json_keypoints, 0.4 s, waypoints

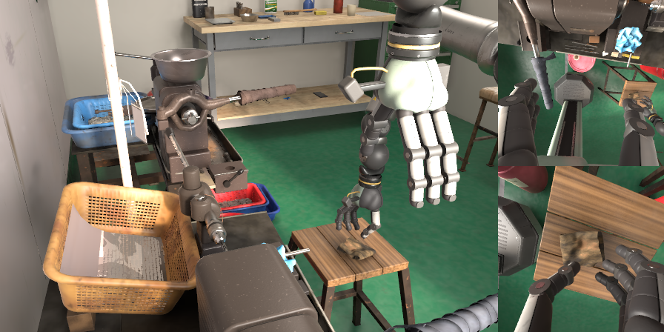R 209 -537 621, 8 3 -100, 39 -92 0, 34, tips 0 -10 145, 23 60 147, 0 41 147, -23 30 147. L 481 -64 1081, 0 0 -100, 0 -100 0, 126, tips 0 76 145, 23 -74 147, 0 -74 147, -23 -74 147. Camera 832 394 1342, -27 -86 -43, -95 31 -2
{"right": {"points": [199.0, -540.9, 740.2, 198.1, -512.5, 620.6, 218.9, -561.9, 620.7], "thumb": [0.0, -10.1, 145.1], "index": [23.0, 60.3, 146.8], "middle": [0.0, 41.1, 146.6], "ring": [-23.0, 29.6, 146.8]}, "left": {"points": [481.3, -64.1, 1200.7, 481.0, -136.9, 1080.6, 481.1, 9.2, 1080.9], "thumb": [0.0, 75.8, 144.9], "index": [23.0, -74.1, 146.5], "middle": [0.0, -74.1, 146.5], "ring": [-23.0, -74.1, 146.5]}}

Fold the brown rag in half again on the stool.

{"right": {"points": [194.2, -542.5, 702.8, 194.2, -508.0, 584.9, 215.1, -556.6, 582.5], "thumb": [0.0, -9.7, 145.1], "index": [23.0, 60.2, 146.7], "middle": [0.0, 40.8, 146.6], "ring": [-23.0, 29.8, 146.7]}, "left": {"points": [481.2, -64.0, 1200.8, 481.0, -136.9, 1080.7, 481.1, 9.2, 1080.9]}}
